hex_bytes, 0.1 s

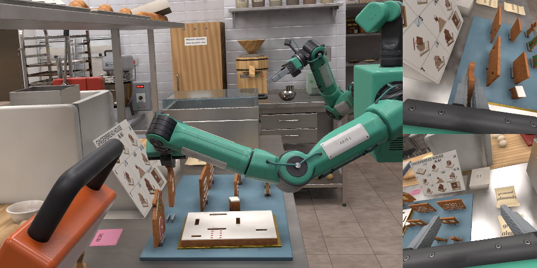R 284 199 2150, -84 53 -12, -6 13 99, 110. L -115 385 1553, 3 64 77, 100 0 -3, 9. Base. Camera 582, -1 19 98, 100 5 0

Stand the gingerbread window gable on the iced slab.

80080080080080080000087584A7968A4801780FFF800800800
